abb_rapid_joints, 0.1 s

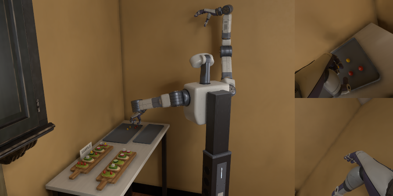R joints 148 19 -29 46 67 -102 11, 377 -180 955, 58 37 -73, 63 36 69, 96, tips 15 -12 123, 21 106 124, 4 106 125, -13 107 122, -28 104 102. L joints 71 34 -89 71 41 -80 100, 673 301 46, -1 0 -100, -59 -81 0, 15, tips 17 -26 107, 17 -68 108, 7 -43 74, -10 -41 67, -21 -39 59. Torso joints 781. Base. Camera -1402 1079 871, 89 -39 -25, -41 -91 -2
T_ROB_R: MoveAbsJ [147.9,18.8,-29.2,45.9,67.4,-102.1,10.6], vmax, fine, tool0;
T_ROB_R: g_MoveTo 96.0;
T_ROB_R: Set_thumb [14.9,-12.0,123.1];
T_ROB_R: Set_index [21.1,105.6,124.2];
T_ROB_R: Set_middle [3.9,106.3,125.3];
T_ROB_R: Set_ring [-12.5,106.7,121.6];
T_ROB_R: Set_little [-28.1,104.4,102.2];
T_ROB_L: MoveAbsJ [70.8,34.5,-89.0,71.2,40.6,-80.1,99.7], vmax, fine, tool0;
T_ROB_L: g_MoveTo 15.1;
T_ROB_L: Set_thumb [17.2,-25.6,106.8];
T_ROB_L: Set_index [17.1,-67.9,107.8];
T_ROB_L: Set_middle [6.6,-43.4,73.8];
T_ROB_L: Set_ring [-10.0,-40.6,66.5];
T_ROB_L: Set_little [-21.1,-39.1,59.5];
Set_torso [780.6];
Set_base [0.0,0.0,0.0];

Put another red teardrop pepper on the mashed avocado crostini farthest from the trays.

T_ROB_R: MoveAbsJ [148.0,18.8,-29.3,46.0,67.4,-102.1,10.8], vmax, fine, tool0;
T_ROB_L: MoveAbsJ [70.3,33.5,-88.9,69.4,39.8,-78.3,99.3], vmax, fine, tool0;
T_ROB_L: Set_thumb [17.1,-25.4,106.8];
T_ROB_L: Set_index [16.7,-67.9,107.7];
T_ROB_L: Set_middle [6.6,-43.4,73.9];
T_ROB_L: Set_ring [-10.0,-40.2,65.9];
T_ROB_L: Set_little [-21.7,-39.8,58.7];
Set_base [0.1,0.0,0.0];
